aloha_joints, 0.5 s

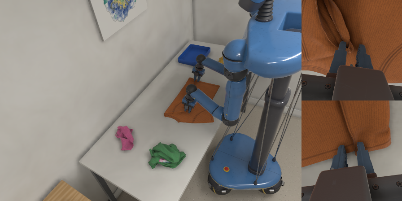R joints 2 6 99 0 -94 -92, 514 -233 821, 19 0 -98, 98 -1 19, 22. L joints -17 -6 113 -3 -97 -74, 420 125 824, 18 0 -98, -98 1 -18, 22. Torso joints 687. Base. Camera -176 1172 2086, 49 -55 -68, -82 -54 -16
[-0.291, -0.104, 1.972, -0.047, -1.698, -1.295, 0.24, 0.041, 0.110, 1.721, 0.005, -1.644, -1.601, 0.24, 0.687, 0.000, 0.000, 0.000]

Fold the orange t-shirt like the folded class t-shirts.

[-0.295, -0.085, 1.955, -0.003, -1.864, -1.283, 0.24, 0.034, 0.131, 1.703, -0.001, -1.821, -1.594, 0.24, 0.687, 0.000, 0.000, 0.000]
